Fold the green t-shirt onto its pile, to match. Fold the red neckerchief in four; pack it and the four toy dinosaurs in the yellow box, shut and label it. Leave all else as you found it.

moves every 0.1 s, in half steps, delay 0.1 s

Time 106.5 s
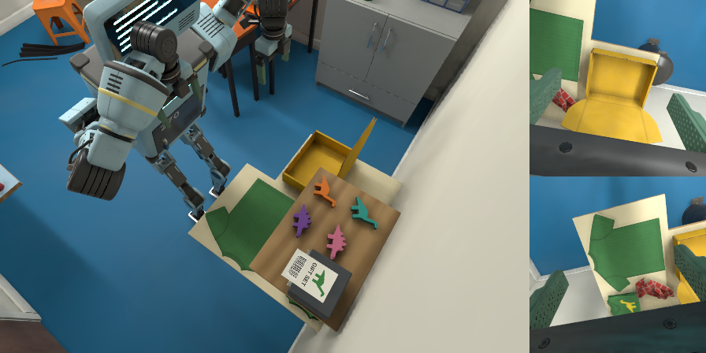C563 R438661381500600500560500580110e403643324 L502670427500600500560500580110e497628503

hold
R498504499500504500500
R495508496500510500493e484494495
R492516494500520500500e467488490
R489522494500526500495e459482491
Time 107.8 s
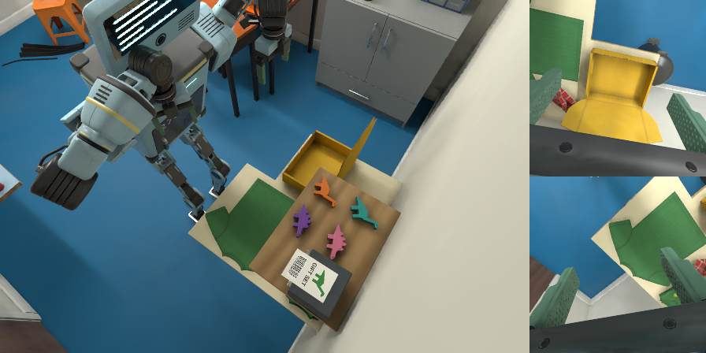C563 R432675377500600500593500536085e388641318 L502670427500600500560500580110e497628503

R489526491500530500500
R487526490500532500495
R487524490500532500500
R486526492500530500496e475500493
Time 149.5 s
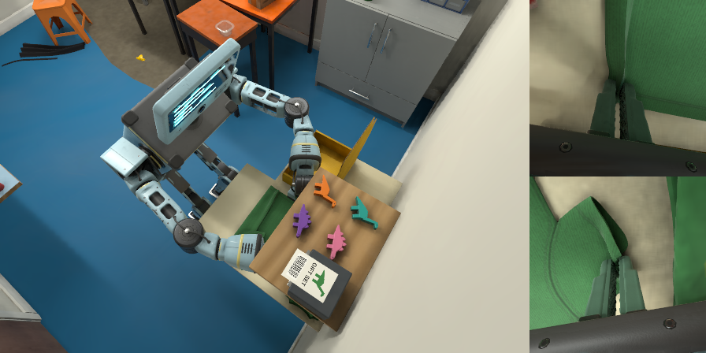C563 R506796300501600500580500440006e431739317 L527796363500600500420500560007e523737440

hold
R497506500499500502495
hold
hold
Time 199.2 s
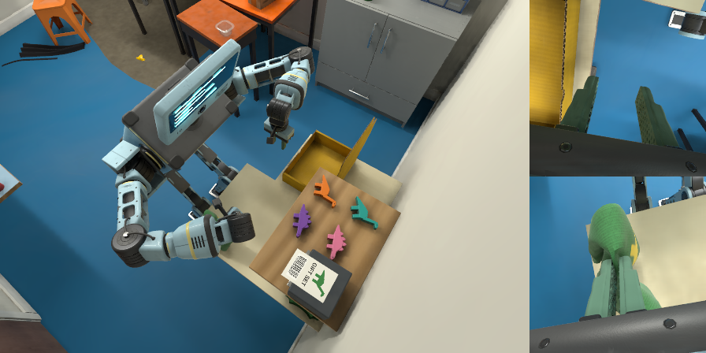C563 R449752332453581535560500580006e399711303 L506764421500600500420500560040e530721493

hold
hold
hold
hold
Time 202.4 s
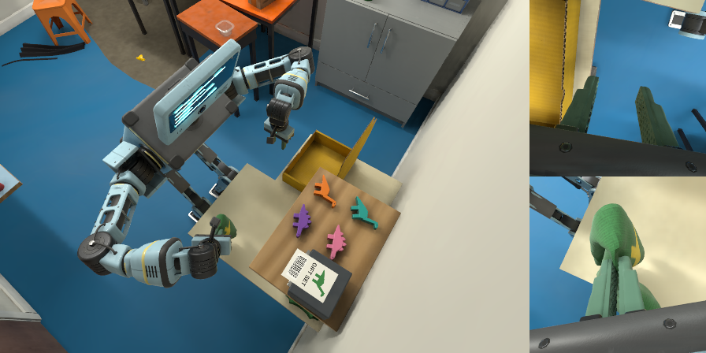C563 R453745321505579561600499493005e375714298 L506764421500600500420500560040e530721493

R507500485507526498500e479520494
R509498485507526498500
R509496485507524498500 L500500500
R509498485506524499500
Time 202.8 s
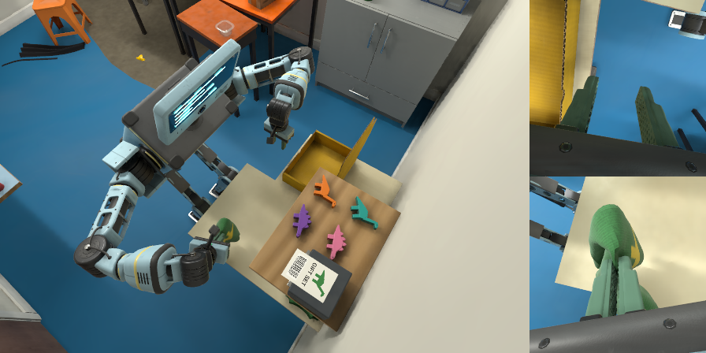C563 R455745318518576563597499474005e371717297 L506764421500600500420500560040e530721493

R509500485506526499500
R508500483506526499500
R509498482507524498500e481516498
R509498482507524498500e485522496
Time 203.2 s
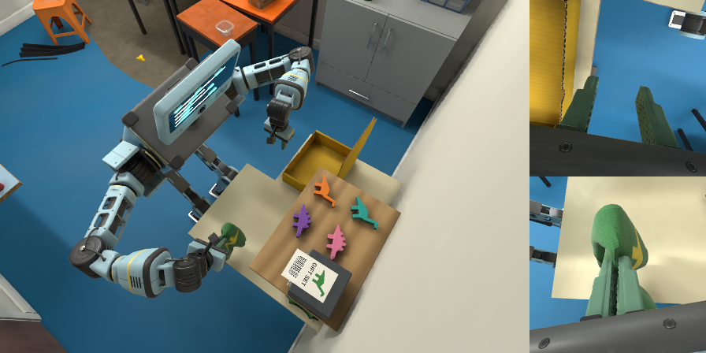C563 R457745314530573562590500456005e367720297 L506764421500600500420500560040e530721493

R512500481506526499500e483512499
R511500483506526499500
R511498483507524498500
R511498483507524498500
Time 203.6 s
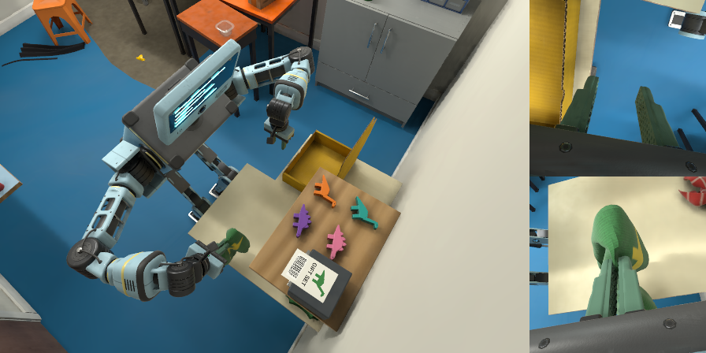C563 R459745310542570558580502440005e363722297 L506764421500600500420500560040e530721493

R510500480506526499500
R512500481508524499500
R511498483510522497500
R511498483513522500500
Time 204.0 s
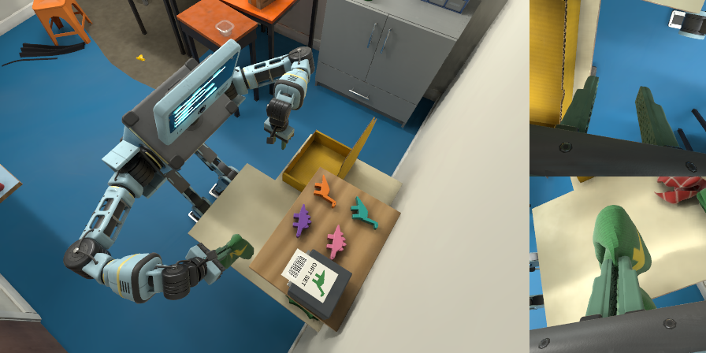C563 R462744306553566554568505427005e360723297 L506764421500600500420500560040e530721493

R512498484516520499500
R512498484517520501500
R511498483517520501500
R511498483518518499500
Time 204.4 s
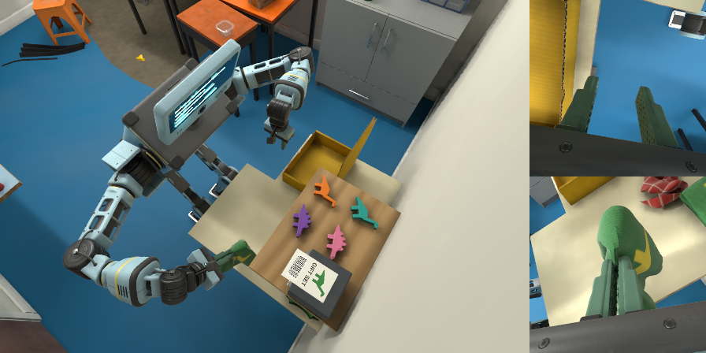C563 R464744303561560553556515419005e359725297 L506764421500600500420500560040e530721493

R511500483518518499500
R511500483516520499500
R511498483516520499500
R512498484517518501500
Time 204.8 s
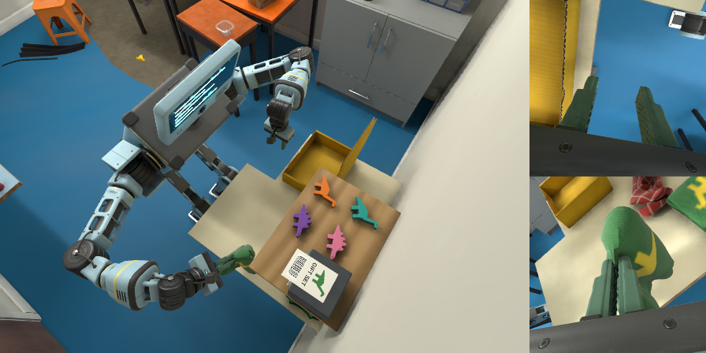C563 R466744299568553551544525414005e357727297 L506764421500600500420500560040e530721493

R513498483517518501500
R513500483518520499500
R512500481518520499500
R513498480517520501500e496496502
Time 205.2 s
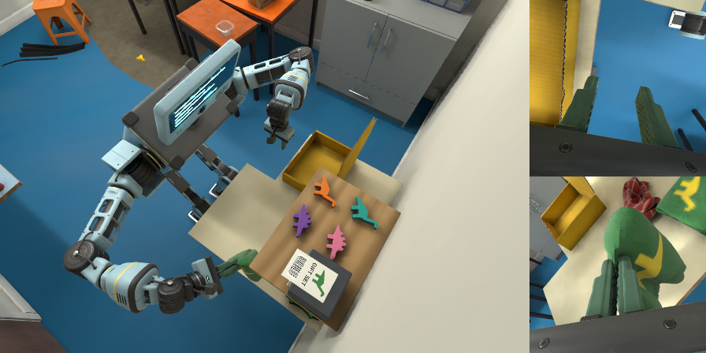C563 R469744295575546547532537413005e357728297 L506764421500600500420500560040e530721493

R515498481517520501500
R516498482516518499500
R516502479517518501500
R517500478518520499500
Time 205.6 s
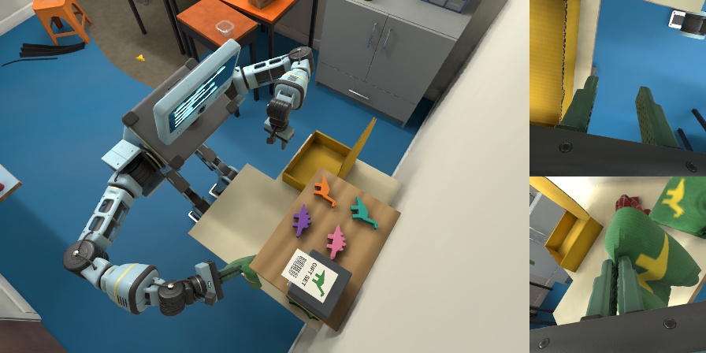C563 R473744291581541542519548415005e357728297 L506764421500600500420500560040e530721493

R518500481518520499500
R519498482517518501500
R522498479517518501500
R522500479519516502500
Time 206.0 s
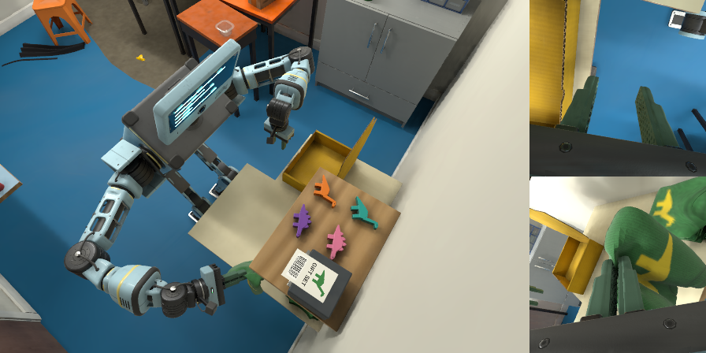C563 R477743286587536535507560420004e358728296 L506764421500600500420500560040e530721493

R524500478522514502500
R527498478523512503500
R528498476523510503500
R530500475523510503500
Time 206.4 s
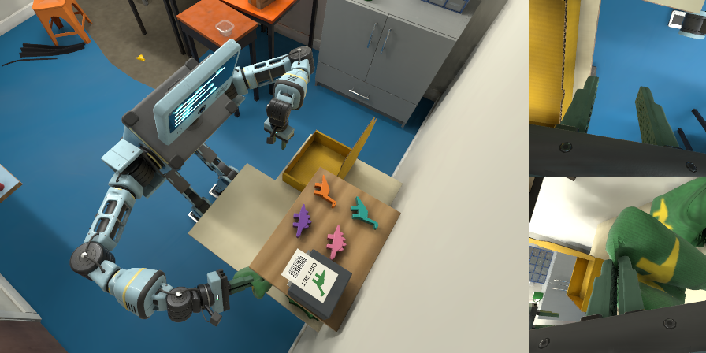C563 R483743281589532532499572431004e364728295 L506764421500600500420500560040e530721493

R531500473523512503500
R534498473523512503500
R536498473522512502500
R538498471522512502500e542496498
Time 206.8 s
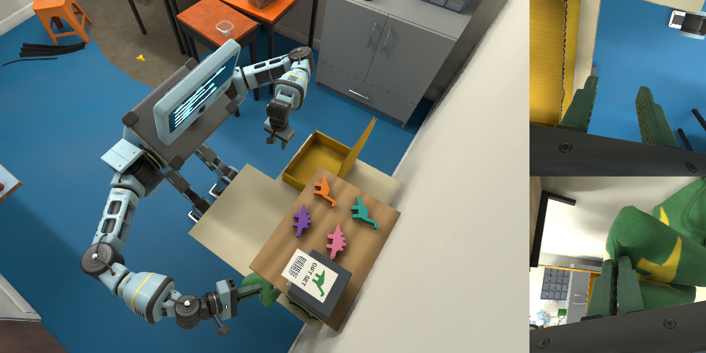C563 R491743275591528529492584447004e372729295 L506764421500600500420500560040e530721493

R536500470523512503500e547494498
R538500471522510504500
R540500471519510505500
R543500470514508505500
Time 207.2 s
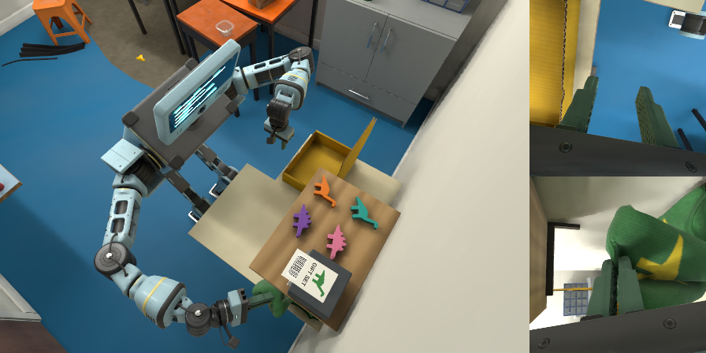C563 R498743269593526527486590460004e383728295 L506764421500600500420500560040e530721493

R545500472511506506500
R551500474509506507500
R551500474509506507500
R543500480508506506500
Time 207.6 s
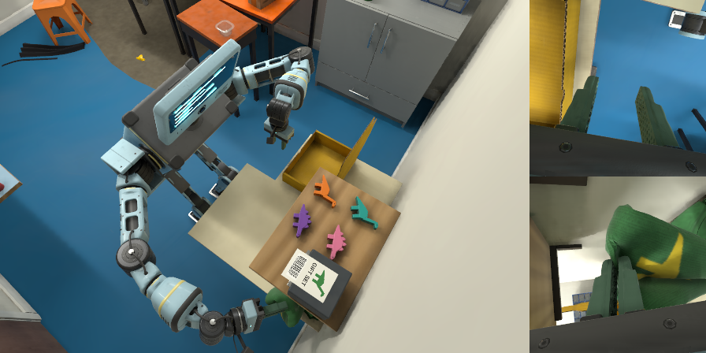C563 R509743263592529526480592467004e400728299 L506764421500600500420500560040e530721493

R531500486506504505500
R515500491
R505500496
hold
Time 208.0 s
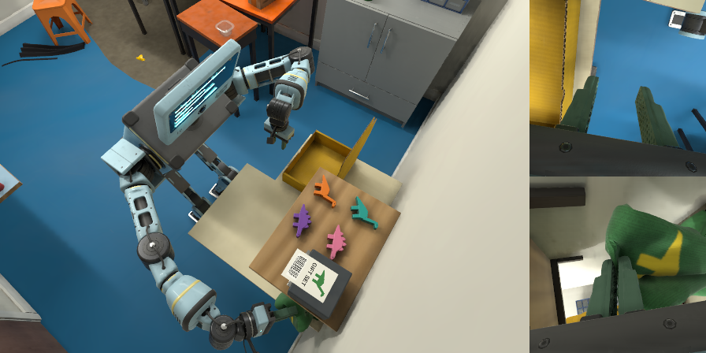C563 R513743261592531525477593470004e409729302 L506764421500600500420500560040e530721493

hold
hold
hold
hold
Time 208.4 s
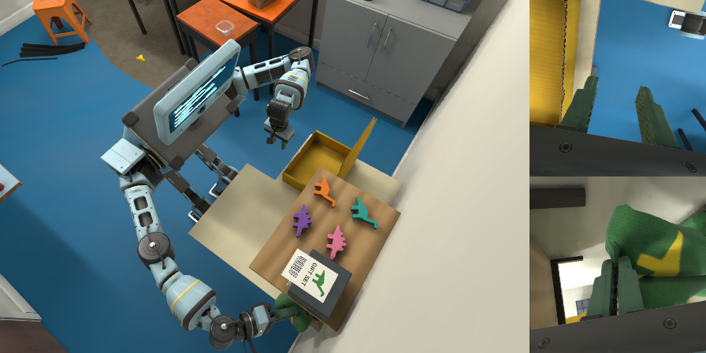C563 R513743261592530525477593470004e409729302 L506764421500600500420500560040e530721493

hold
L502498491494502498500
L502498481488506496500
L500496470482510494500
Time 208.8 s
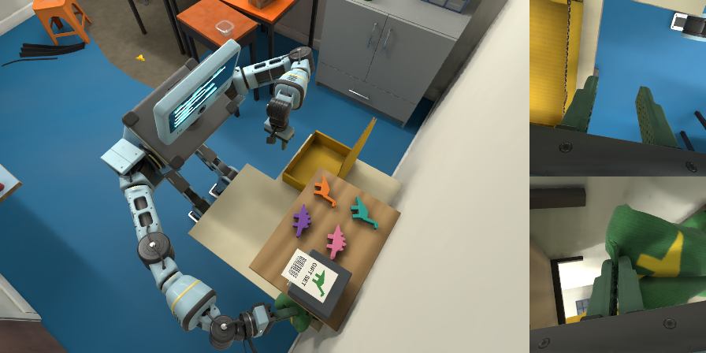C563 R513743261592530525477593470004e409729302 L506764419501600496421504561040e530722493

L501496460478512493500
L503494457476514492500
L503494457475514490500
L502494458473514492500
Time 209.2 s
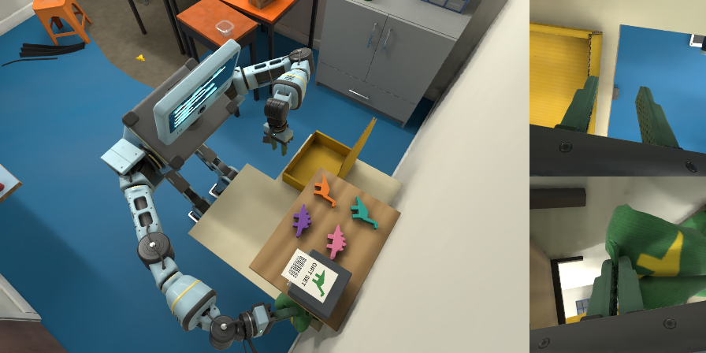C563 R513743261592530525477593470004e409729302 L507763410507597478428520567040e530723492

L502492458473514492500
L500492457473514492500
L500494457475514493500
L502492458476514492500
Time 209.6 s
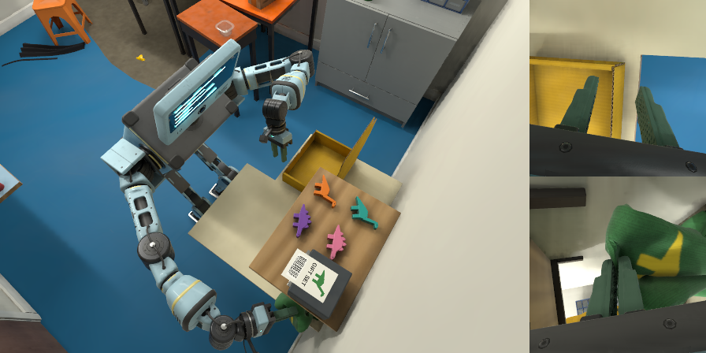C563 R513743261592530525477593470004e409729302 L507761400509591459437537569040e531726493

L502492458475514490500e499508504
L500492457473516492500
L500490457473514492500
L501490460473514492500
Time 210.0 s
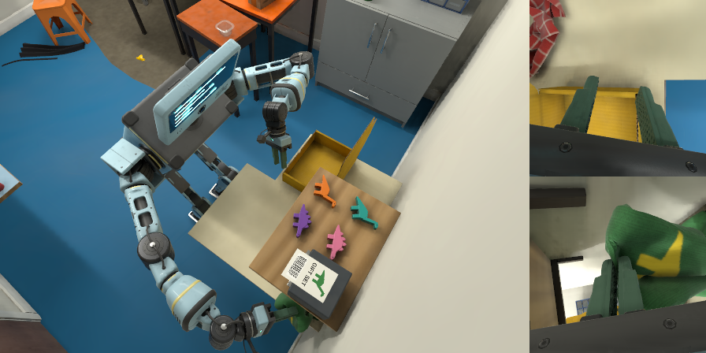C563 R513743261592530525477593470004e409729302 L507760391509581442448554566040e531729493

L501492460475514493500
L501492460475514493500
L499490459475514490500
L499490459475514490500
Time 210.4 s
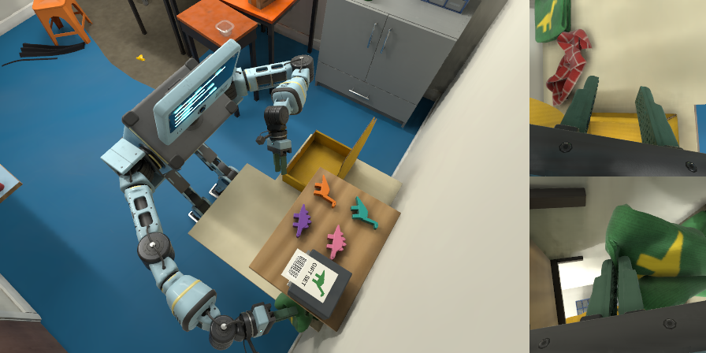C563 R513743261592531525477593470004e409729302 L507758382507568427459569560040e531733493

L498490460473514492500
L499490462473514492500
L499488462475514493500e501518496
L499488462475514493500e501518493
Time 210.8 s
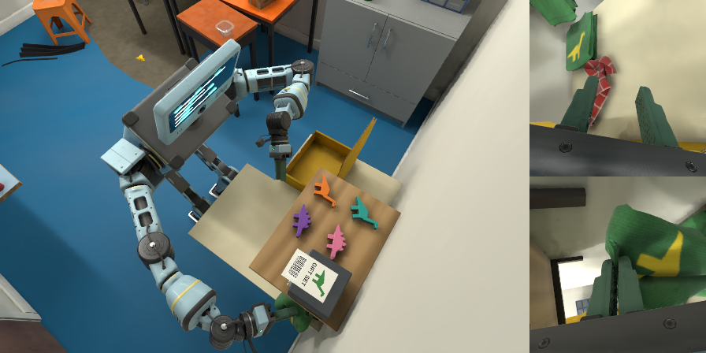C563 R513743261592531525477593470004e409729302 L507755372501550414471583548040e532738492

L498490460473514492500e502524494
L499490462473514492500
L498490463476514492500
L498488463475514493500
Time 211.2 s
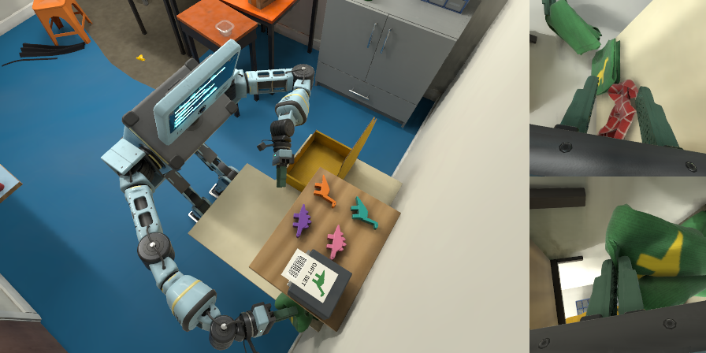C563 R513743261592530525477593470004e409729302 L507753365495536407480591536040e532743489

L498488463473514492500
L498488463473514492500
L500490464476512492500
L499492472479510494500
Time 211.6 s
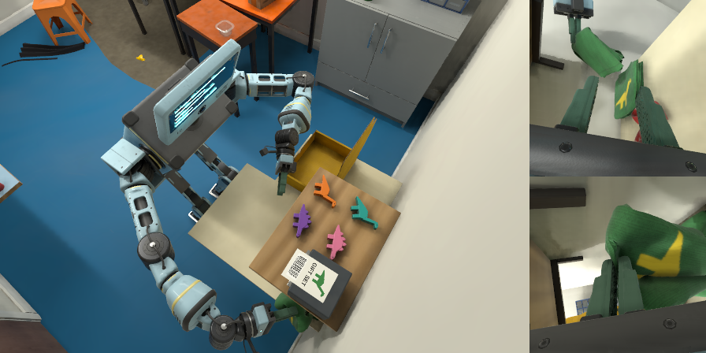C563 R513743261592531525477593470004e409729302 L507751356487518403489597520040e532749485

L500494480485508496500
L500496490492504497500
hold
L500500500
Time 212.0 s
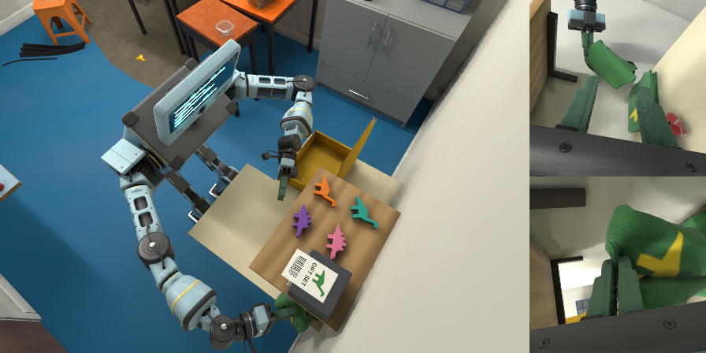C563 R513743261592530525477593470004e409729302 L506750354484512402492599513040e532750483

hold
R498500499
R494502495498500503500
R485506491492500507500
R477508484487500510500
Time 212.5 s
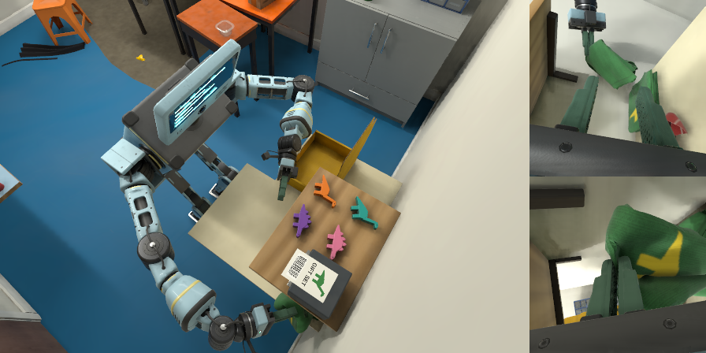C563 R512744260591533524475591467004e408729302 L507750354484512402492599513040e532750483

R472512481483500512500
R472512481482500514500
R473514479481500515500
R478516483481500515500
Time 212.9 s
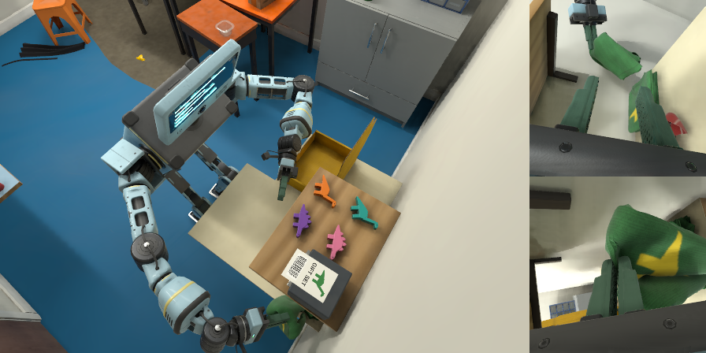C563 R505746256587545519467583456004e405726301 L506750354484512402492599513040e532750483

R482514484482502514500
R487514487482502514500
R490516490482500514500
R495516491481500515500
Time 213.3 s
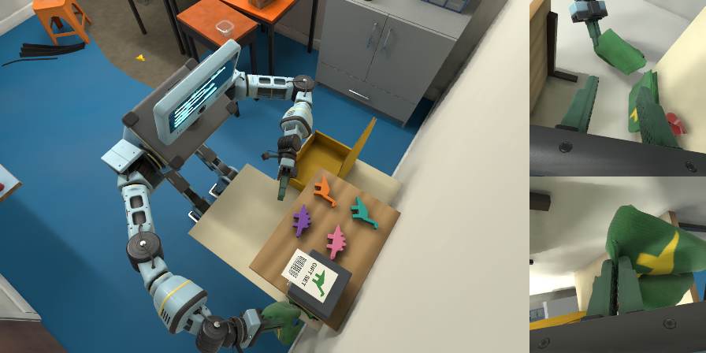C563 R502750253582556511458572445004e403723301 L506750354484512402492599513040e532750483

R497516490481500515500
R497516490482500514500
R497518490482500514500
R499518492481500515500
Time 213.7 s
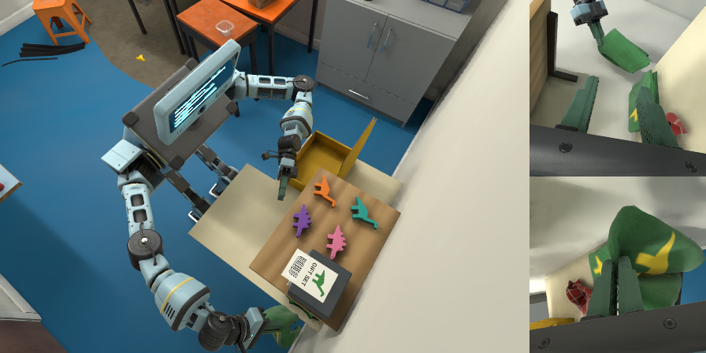C563 R502753250576565503451559435004e404721302 L506750354484512402492599513040e532750483

R500516490481500515500
R502518491482500514500
R502520491480500512500
R501522488480500512500
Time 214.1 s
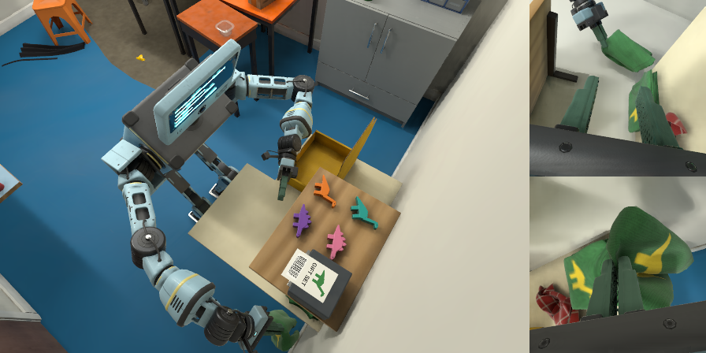C563 R502758249568573493446543428004e406719303 L507750354484512402492599513040e532750483

R501520488482500514500
R502524491482500514500
R505524494482502514500e510504503
R507528498487502510500e509510502
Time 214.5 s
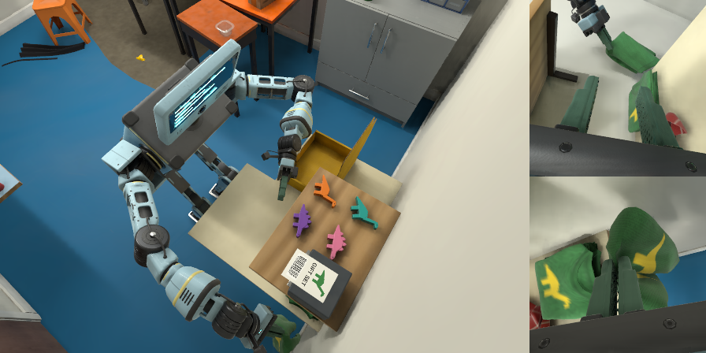C563 R502762246560578482442527423004e409719304 L506750354484512402492599513040e532750483

R512534504491500508500e512512504
R518540509492500507500e515512507
R523540513492500504500
R519536512495500504500
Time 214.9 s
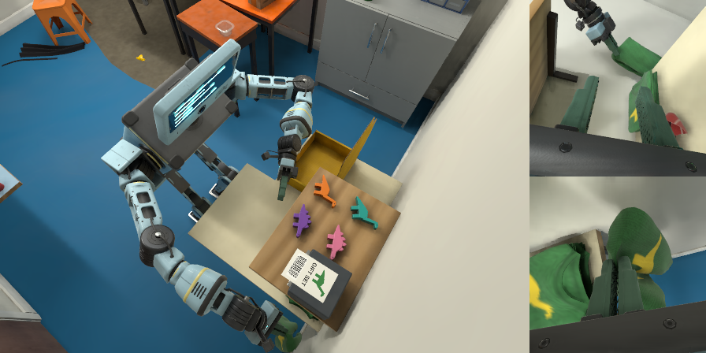C563 R506771248557579477441520422004e412722305 L506750354484512402492599513040e532750483

R513526510496500502500
R506512505
R502502501499500502500
hold
